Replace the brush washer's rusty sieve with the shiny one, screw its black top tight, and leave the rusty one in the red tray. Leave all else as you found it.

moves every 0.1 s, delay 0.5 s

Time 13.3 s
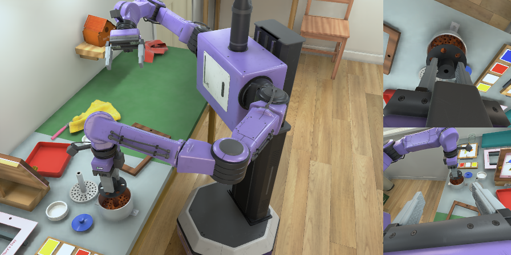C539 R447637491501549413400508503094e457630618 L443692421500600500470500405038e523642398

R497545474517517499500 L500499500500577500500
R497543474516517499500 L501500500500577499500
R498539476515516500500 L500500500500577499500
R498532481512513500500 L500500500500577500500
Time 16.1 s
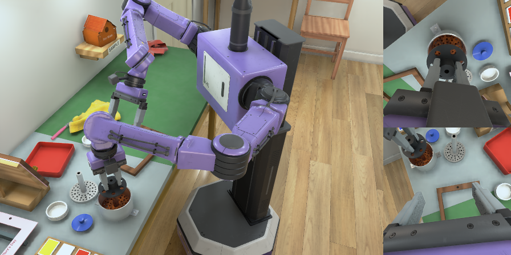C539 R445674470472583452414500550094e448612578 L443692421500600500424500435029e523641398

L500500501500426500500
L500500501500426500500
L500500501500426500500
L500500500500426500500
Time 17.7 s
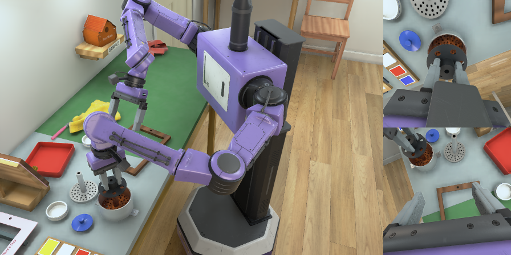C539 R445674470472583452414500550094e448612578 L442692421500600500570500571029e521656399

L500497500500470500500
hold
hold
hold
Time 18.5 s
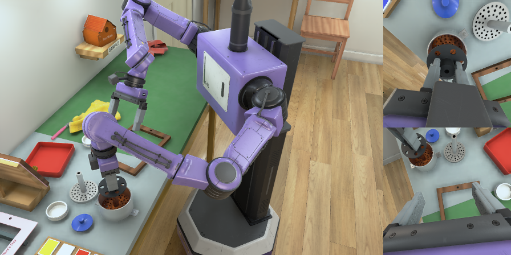C539 R445674470472583452414500550094e448612578 L442692421500600500462500593029e520663402

L501501500500558500500
L500501500500568500500
L500501501500572500500
L500501501500573500500
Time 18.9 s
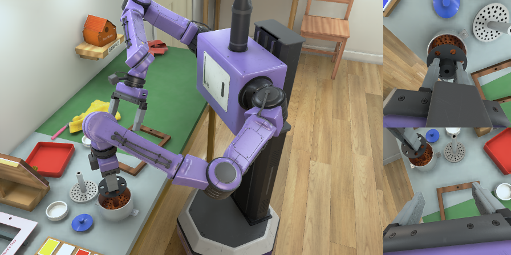C539 R445674470472583452414500550094e448612578 L442691421500600500470500595037e520662401

L500501500500574500500e502488497
L501501500500574500500
L500501500500574500500
L500500500500574500500
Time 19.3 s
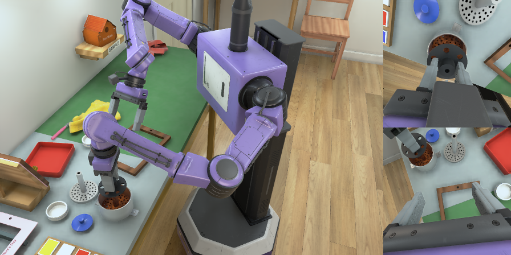C539 R445674470472583452414500550094e448612578 L442691421500600500526500596037e521658400

L500500500500574500500
L500500500500574500500
L500500500500574500500
L500500500500574500500e502489499
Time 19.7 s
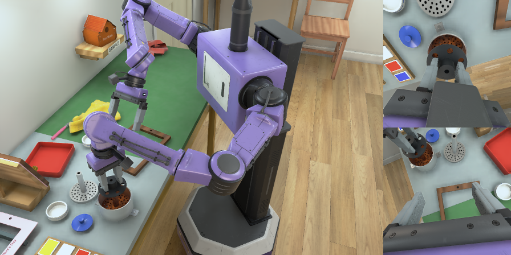C539 R445674470472583452414500550094e448612578 L442692421500600500588500548037e522654399

L500499500500574500500
L500499500500574500500
L500499500500574500500
L500500500500574500500
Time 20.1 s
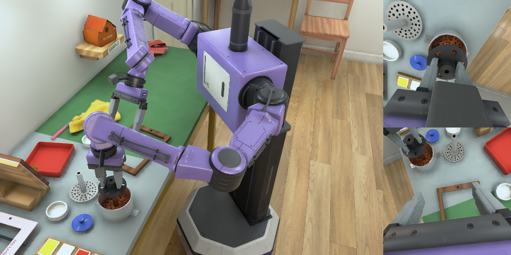C539 R445674470472583452414500550094e448612578 L442692421500600500595500470037e522649398

L501500500501574500500e503491499
L501500500501574500500
L500500500501574500500
L500499500500574500500
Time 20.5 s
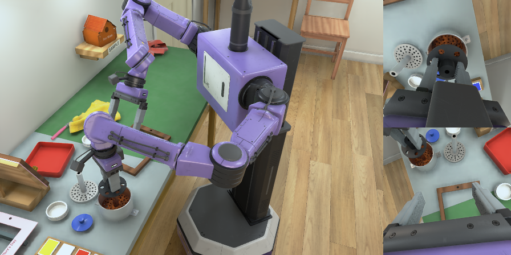C539 R445674470472583452414500550094e448612578 L442692421500600500545500410037e522645398

L500500500500574500500
L500500500500574500500e502493500
L500500500500574500500
L500499500500574500500
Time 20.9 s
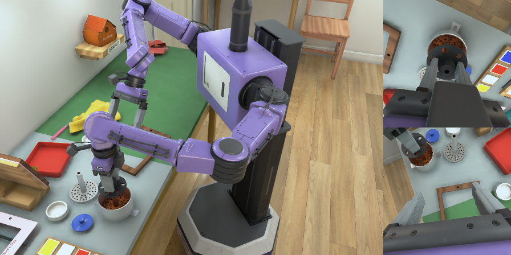C539 R445674470472583452414500550094e448612578 L443692421500600500466500406037e523642398

L500500500500574500500
L500500501500575500500
L500500500500574500500
L500500500500574500500e500494501
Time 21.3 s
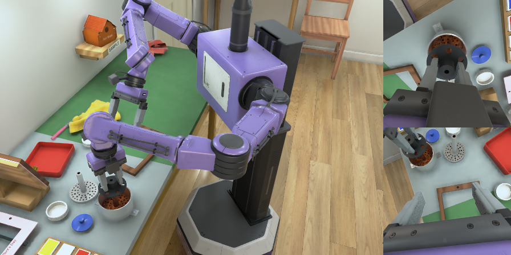C539 R445674470472583452414500550094e448612578 L443692421500600500409500459037e523639398

L500499500500570500500
L500500500500552500500
L500499500500530500500
hold
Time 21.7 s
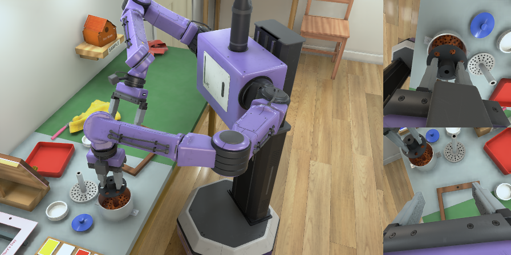C539 R445674470472583452414500550094e448612578 L442692421500600500407500538037e523636399

hold
hold
hold
L500500500500489500463
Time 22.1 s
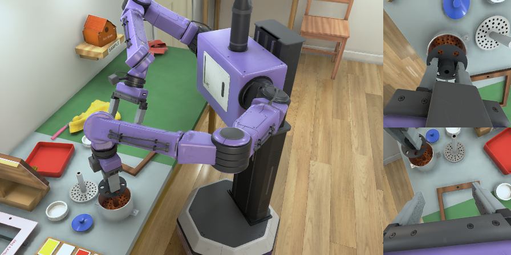C539 R445674470472583452414500550094e448612578 L442692421500600500453500588037e524635399

L500500500500476500500
L500500500500457500500
L500500500500442500500
L500500500500432500500e499508499
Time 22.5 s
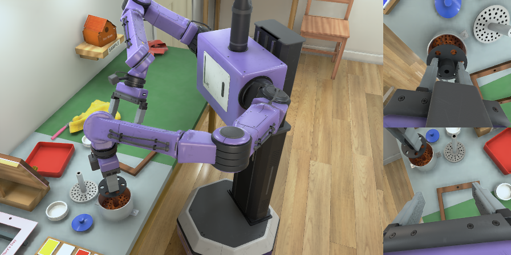C539 R445674470472583452414500550094e448612578 L442692421500600500459500591037e524635399

L500500500500427500500
L500500501500426500500
L500500501500425500500
L500500501500426500500e499511499
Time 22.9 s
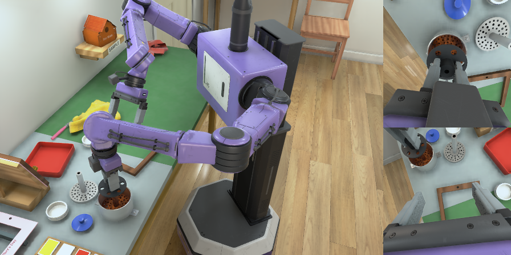C539 R445674470472583452414500550094e448612578 L442692421500600500423500564029e523635399

L500500501500426500500
L500500501500426500500
L500500501500425500500
L500500501500425500500
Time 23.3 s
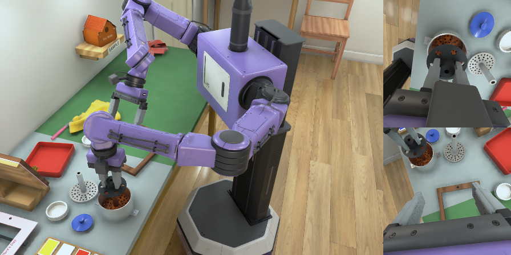C539 R445674470472583452414500550094e448612578 L443692421500600500400500499029e523638398

L500500501500425500500
L500500501500426500500e501512499
L500500501500426500500
L500500501500426500500
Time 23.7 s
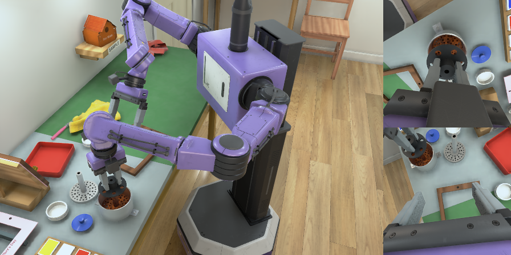C539 R445674470472583452414500550094e448612578 L443692421500600500432500427029e523641398

R500499500 L500500501500425500500
L500500501500425500500e498513500
L500500501500425500500
L500500501500426500500
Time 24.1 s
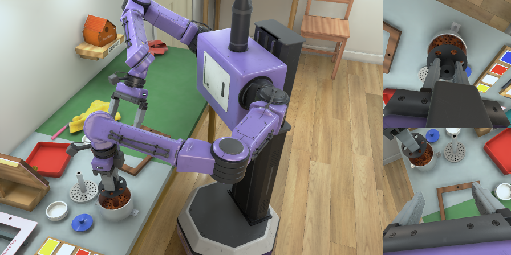C539 R445674470472583452414500550094e448613578 L443692421500600500506500400029e523644398

L500500501500426500500
L500500501500426500500
L500500500500425500500e499516502
L500500500500425500500
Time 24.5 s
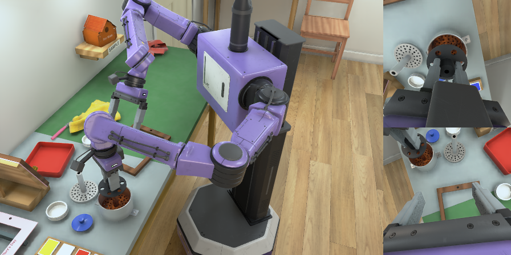C539 R445674470472583452414500550094e448613578 L443692421500600500583500444029e522648398

L500500500500425500500
L500499500500425500500
L500499500500426500500
L500499500500426500500
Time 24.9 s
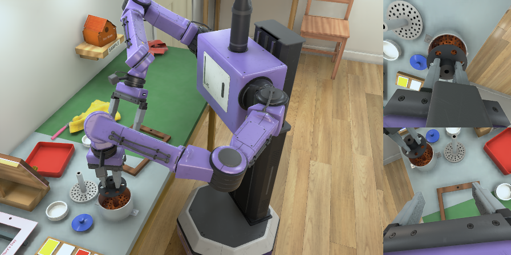C539 R445674470472583452414500550094e448613578 L442692421500600500599500511029e522652398

L500498500500426500500
L500498500500425500500
L500498500500429500500e496516506
L500498500500448500500
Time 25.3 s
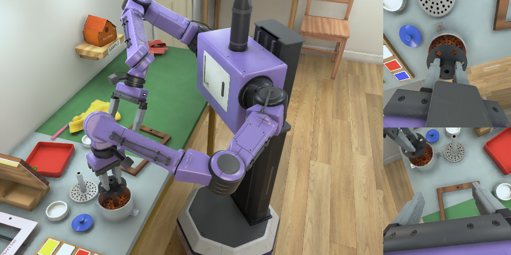C539 R445674470472583452414500550094e448612578 L442692421500600500560500580029e521656399

L500498501500470500500
hold
hold
hold
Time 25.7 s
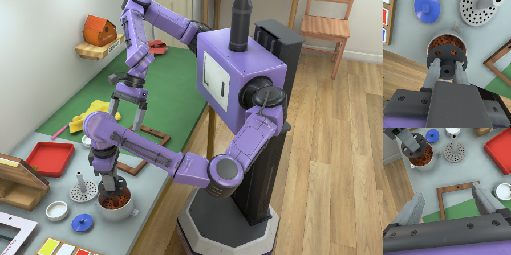C539 R445674470472583452414500550094e448612578 L442692421500600500476500597029e520661401

hold
L500498500500511500510
L500498500500524500508
L501500500500543500500
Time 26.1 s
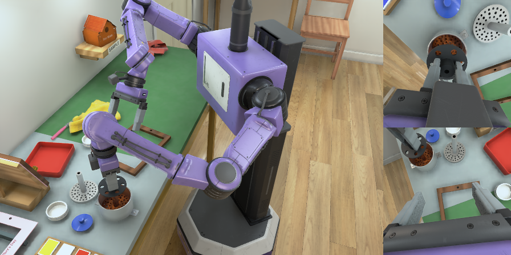C539 R445674470472583452414500550094e448612578 L442692421500600500459500591029e520663402

L501502500500558500500
L501502500500568500500
L500501500500573500500
L500500500500574500500
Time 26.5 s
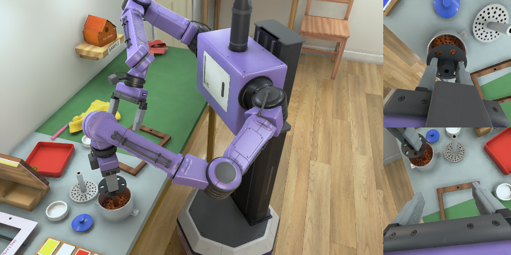C539 R445674470472583452414500550094e448612578 L442691421500600500467500595037e520662401

L500500500500574500500
L500501500500574500500
L500501500500574500500
L500500500500575500500e502489498
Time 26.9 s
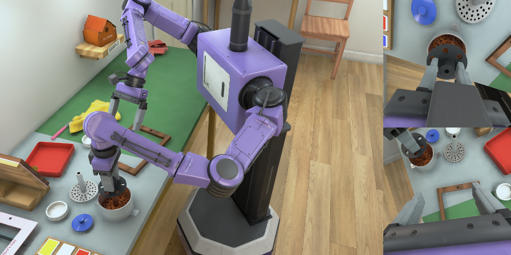C539 R445674470472583452414500550094e448612578 L443692421500600500533500594037e521658400

L500499500500575500500
L500500500500575500500
L500499499500574500500
L500500500500574500500
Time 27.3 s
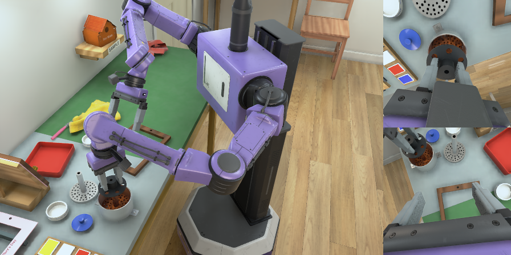C539 R445674470472583452414500550094e448612578 L442692421500600500591500541037e522653399

L500499500500574500500
L500500500500575500500
L500500500500575500500
L500500500500574500500e503493499
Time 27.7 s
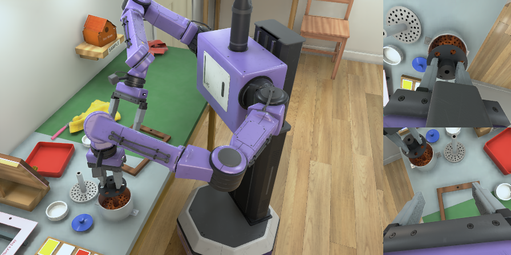C539 R445674470472583452414500550094e448612578 L442692421500600500593500462037e522649398

L500499500500574501500
L500499500501574500500
L500500500500575500500
L500500500500575500500
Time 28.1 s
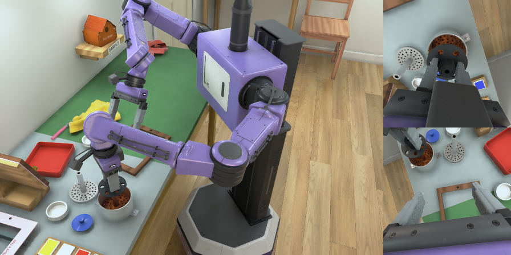C539 R445674470472583452414500550094e448612578 L442692421500600500527500404037e522645398

L500500500500575500500
L501500500500574500500
L500499500500574500500e500492501
L500499500500574500500
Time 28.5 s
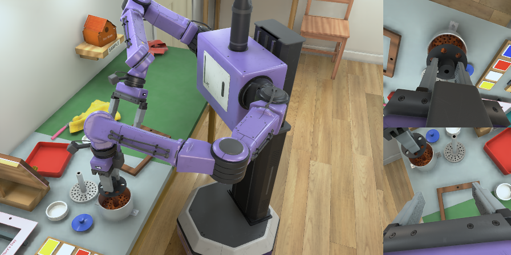C539 R445674470472583452414500550094e448612578 L442692421500600500458500409037e523642398

L500500500500575500500
L500500500500575500500
L500500500500575500500
L500500500500574500500e500494501
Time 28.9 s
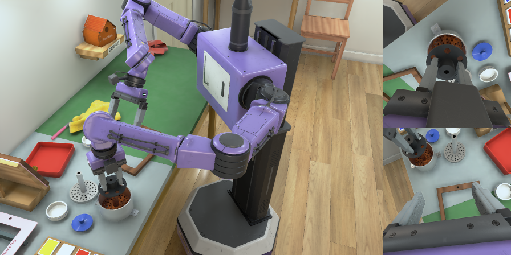C539 R445674470472583452414500550094e448612578 L443692421500600500405500468037e523639398

L500499501500571500500
L500500500500552499500
hold
L500500500500512500500
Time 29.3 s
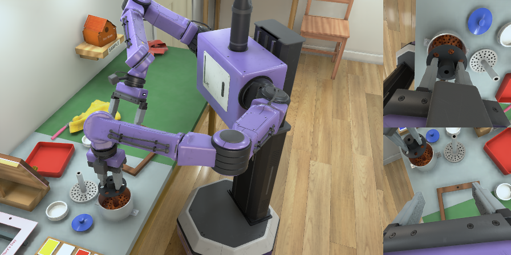C539 R445674470472583452414500550094e448612578 L442692421500600500412500547037e523636398

hold
hold
hold
L501500500500488500463
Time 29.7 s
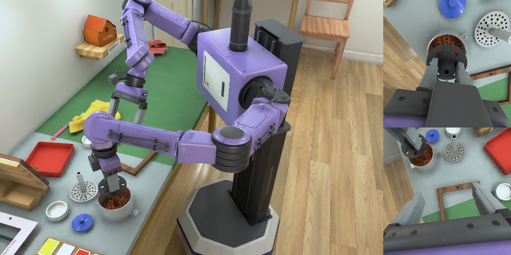C539 R445674470472583452414500550094e448612578 L442692421500600500456500590037e523634399

L500500500500475500500
L501499500500456500500
L501499500500442500500
L501499500500432500500e498509499
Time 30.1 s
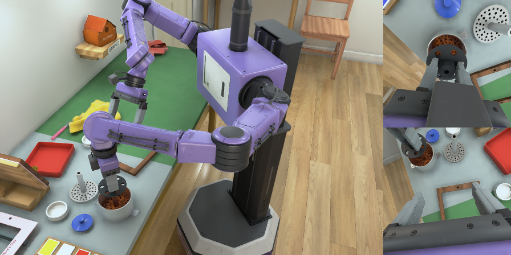C539 R445674470472583452414500550094e448612578 L442692421500600500459500591037e523634399

L501499500500428500500
L501499500500426500500
L501499500500426500500
L501499500500426500500
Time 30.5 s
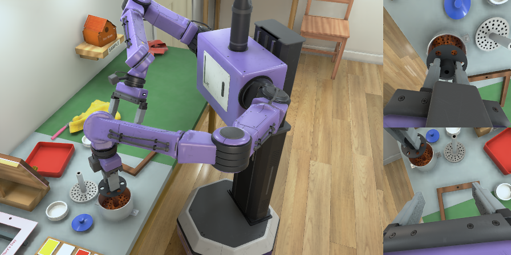C539 R445674470472583452414500550094e448612578 L442692421500600500429500570029e524635399

L501499500500426500500
L501499500500425500500e500510499
L501499500500425500500
L501499501500425500500
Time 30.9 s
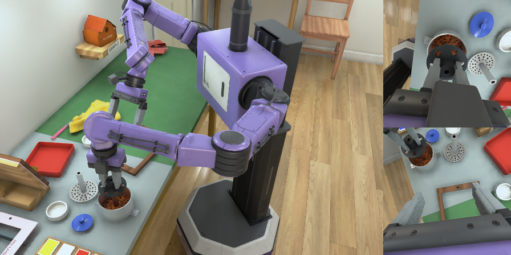C539 R445674470472583452414500550094e448612578 L443692421500600500401500489029e523638398

L501499501500426500500
L501499501500426500500
L501499501500426500500e498514500
L501499501500425500500
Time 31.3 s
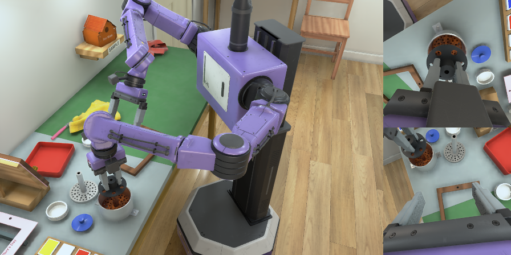C539 R445674470472583452414500550094e448612578 L443692421500600500432500427029e523641398

L501499501500425500500
L501499501500425500500
L501499501500426500500
L500500501500426500500
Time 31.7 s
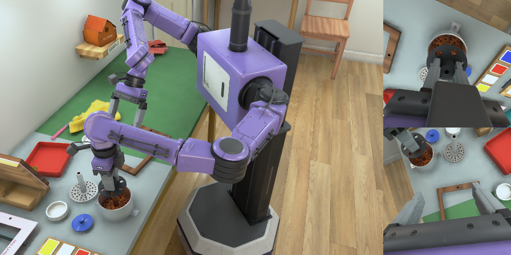C539 R445674470472583452414500550094e448612578 L443692421500600500506500400029e523643398

L500500501500426500500
L500500500500426500500
L500500500500425500500
L500499500500425500500e497516503
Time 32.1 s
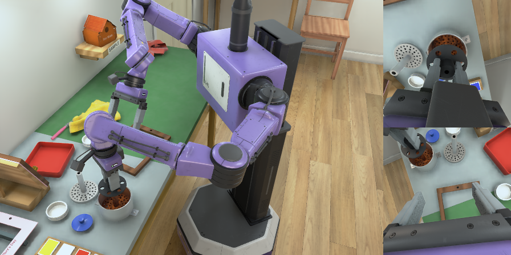C539 R445674470472583452414500550094e448612578 L443691421500600500576500436029e523648398

L500499500500425500500
L500499500500426500500
L500499500500426500500
L500499500500426500500
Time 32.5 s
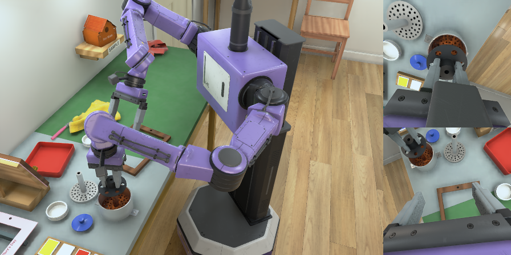C539 R445674470472583452414500550094e448612578 L443691421500600500598500521029e522651398

L500499500500426500500
L500499500500425500500
L500499500500429500500
L500499500500448500500
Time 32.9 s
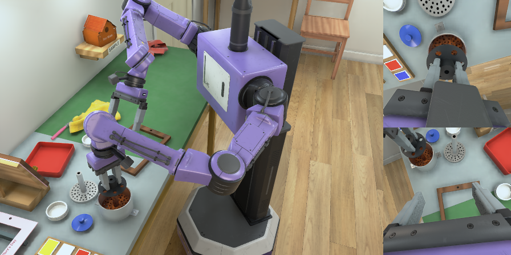C539 R445674470472583452414500550094e448612578 L442691421500600500561500579029e521656399

L500499500500470500500
hold
hold
hold
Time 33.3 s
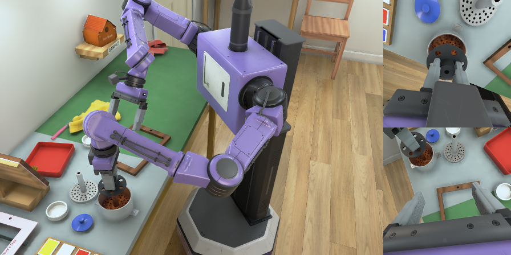C539 R445674470472583452414500550094e448612578 L442691421500600500485500599029e520660401

hold
R500500500500501501460 L500489500
R500500499500500501460 L499479497500501501500
R500502491499499501465 L495470486498504504500
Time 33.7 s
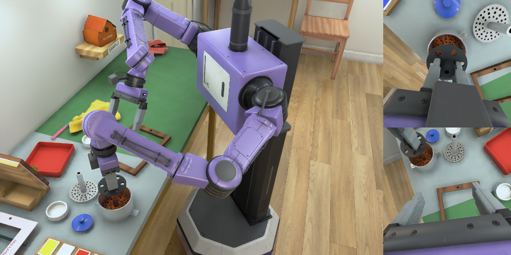C539 R445674470472583452414500550094e448612578 L442691421500600500460500592029e520662401

R500504480498498501500 L491468474496507507500
R499507463497496501500 L486474460493511510500
R498509449497495501500 L482481450490513512500
R498511439496493502500 L480489443488514514500
R498512435495493502500 L478493440487515514500
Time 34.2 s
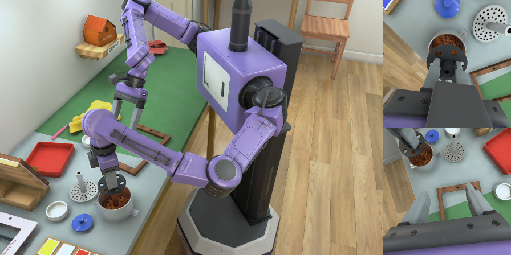C539 R445674469472583452414500551054e448612577 L442687421499600500460500592029e519659401

R498513436494493502500 L478495439486515514500
R498515438494493502500 L478495440485515514500
R498517441495494503500 L479495441485515514500
R498519446495494503500 L480496444485514513500
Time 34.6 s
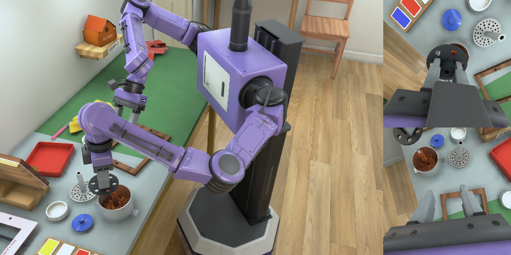C539 R444677456473581448411500546050e447615565 L437679407487599492473504596029e522655399

R498523453 L483496453487511510500
R497528462497497502500 L487497464490508508500
R497532474498498501500 L492497479493505505500
R497535483 L496498490
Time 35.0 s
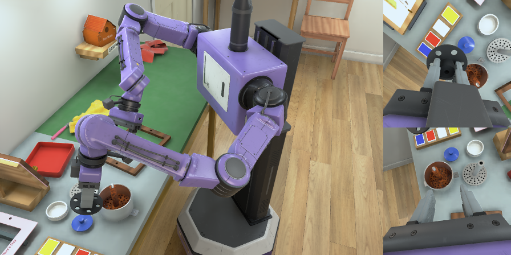C539 R444681438475578443408501540050e448622550 L431678390472594482485514598029e525657397

R497533490
R497529493
R498519496
hold
